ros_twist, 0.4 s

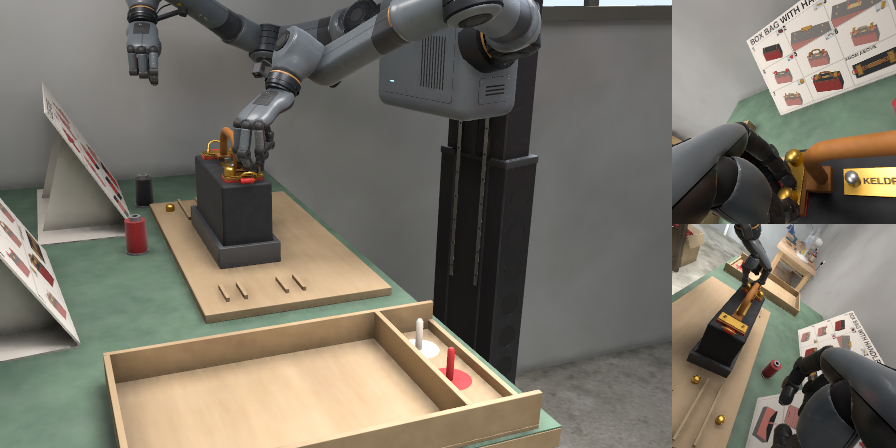R 560 -383 285, 0 0 -100, 50 87 0, 9, tips 17 29 107, 25 64 109, 6 44 75, -13 40 67. L 553 38 193, 1 0 -100, -94 -34 -1, 9, tips 16 -35 123, 25 -60 125, 6 -61 124, -13 -40 62. Base. Camera 1216 1164 519, -57 -76 -32, -80 60 1

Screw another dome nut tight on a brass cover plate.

right_twist: {linear: {x: 0.000, y: 0.000, z: 0.000}, angular: {x: 0.00, y: 0.00, z: 0.00}}
right_gripper: {position: 0.009}
right_thumb: {thumb_x: 0.000, thumb_y: 0.000, thumb_z: 0.000}
right_index: {index_x: 0.000, index_y: 0.000, index_z: 0.000}
right_middle: {middle_x: 0.000, middle_y: 0.000, middle_z: 0.000}
right_ring: {ring_x: 0.000, ring_y: 0.000, ring_z: 0.000}
left_twist: {linear: {x: 0.000, y: 0.002, z: -0.001}, angular: {x: 0.01, y: 0.00, z: -0.73}}
left_gripper: {position: 0.000}
left_thumb: {thumb_x: 0.001, thumb_y: 0.001, thumb_z: 0.002}
left_index: {index_x: 0.000, index_y: 0.000, index_z: 0.000}
left_middle: {middle_x: 0.000, middle_y: 0.002, middle_z: 0.000}
left_ring: {ring_x: 0.000, ring_y: 0.000, ring_z: -0.008}
cmd_vel: {linear: {x: 0.000, y: 0.000}, angular: {z: 0.000}}
